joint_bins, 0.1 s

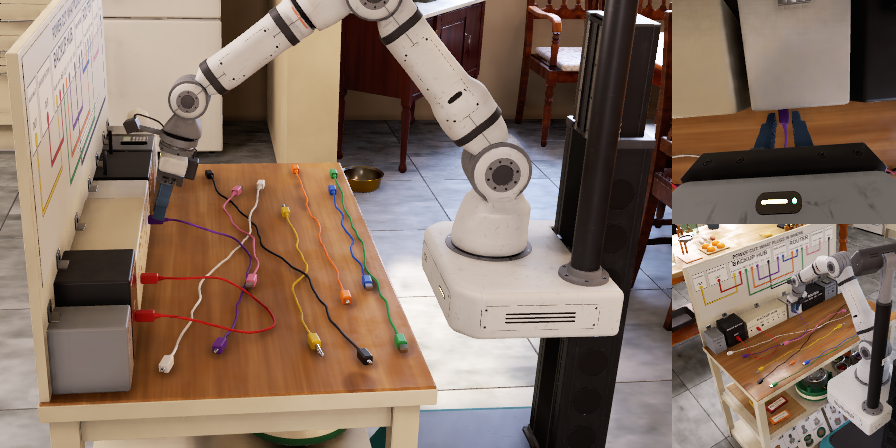R joints 3 33 95 2 37 -6, 683 -25 823, 27 1 -96, 3 -100 0, 22. Torso joints 347. Base. Camera 555 1654 1471, -11 -92 -37, -99 11 3

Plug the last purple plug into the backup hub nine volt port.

127 126 128 129 130 126 51 128 128 128 128
